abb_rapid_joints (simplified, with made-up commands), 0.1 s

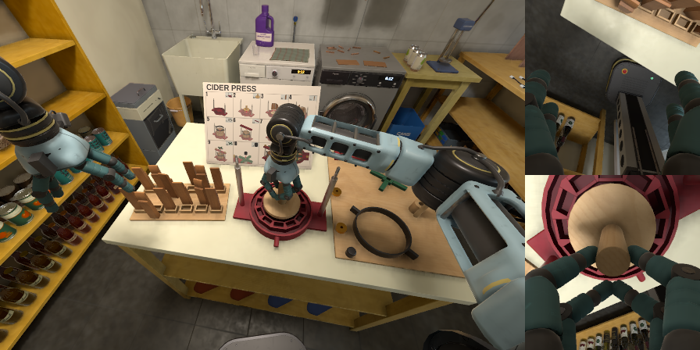R joints 78 31 -79 96 -100 95 19, 475 -94 970, -1 0 -100, -71 -71 1, 22, tips 19 -19 130, 19 19 131, -19 5 126, -19 -5 126. L joints 107 70 -89 112 -78 103 -32, 420 303 1107, 0 0 -100, 25 -97 0, 112, tips 19 66 131, 19 -66 131, -19 -66 131, -19 66 131. Torso joints 728. Base. Head -6 48. Camera 133 -7 1427, 67 -7 -74, -11 -99 0
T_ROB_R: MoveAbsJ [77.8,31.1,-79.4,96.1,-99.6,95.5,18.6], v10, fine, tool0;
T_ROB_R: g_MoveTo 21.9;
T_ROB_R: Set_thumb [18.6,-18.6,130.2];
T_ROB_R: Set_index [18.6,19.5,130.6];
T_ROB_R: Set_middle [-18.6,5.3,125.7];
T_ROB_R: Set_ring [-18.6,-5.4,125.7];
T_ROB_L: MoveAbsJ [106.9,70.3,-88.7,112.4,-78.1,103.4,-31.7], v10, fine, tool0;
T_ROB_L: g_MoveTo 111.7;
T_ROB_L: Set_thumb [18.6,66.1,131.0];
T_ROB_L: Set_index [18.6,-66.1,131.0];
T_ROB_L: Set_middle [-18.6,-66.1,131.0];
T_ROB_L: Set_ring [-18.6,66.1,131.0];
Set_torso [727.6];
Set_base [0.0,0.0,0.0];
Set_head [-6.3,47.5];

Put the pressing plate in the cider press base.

T_ROB_R: MoveAbsJ [77.7,31.3,-79.5,96.2,-99.7,95.3,18.6], v10, fine, tool0;
T_ROB_R: g_MoveTo 7.2;
T_ROB_R: Set_thumb [18.6,2.0,121.9];
T_ROB_R: Set_index [18.6,-12.5,114.6];
T_ROB_R: Set_middle [-18.6,-9.5,117.4];
T_ROB_R: Set_ring [-18.6,9.4,117.4];
Set_base [0.0,0.1,0.0];
